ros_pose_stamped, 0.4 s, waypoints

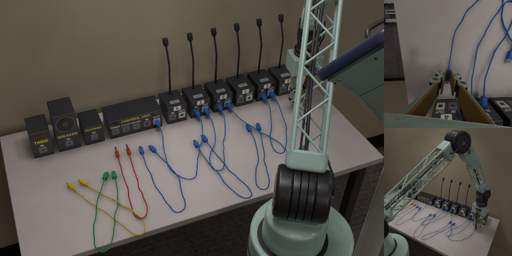R -382 -647 26, 0 0 -100, 99 -16 0, 15. Base. Camera 625 729 1317, -28 -70 -65, -93 37 0
pose: {position: {x: -0.3815, y: -0.6475, z: 0.0260}, orientation: {x: 0.763, y: 0.647, z: 0.000, w: 0.001}}
gripper: {position: 0.0146}
base: {forward: 0.0000, left: 0.0000, turn_left: 0.000}

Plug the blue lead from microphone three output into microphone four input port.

pose: {position: {x: -0.3809, y: -0.6487, z: 0.0440}, orientation: {x: 0.757, y: 0.653, z: 0.000, w: 0.001}}
gripper: {position: 0.0000}
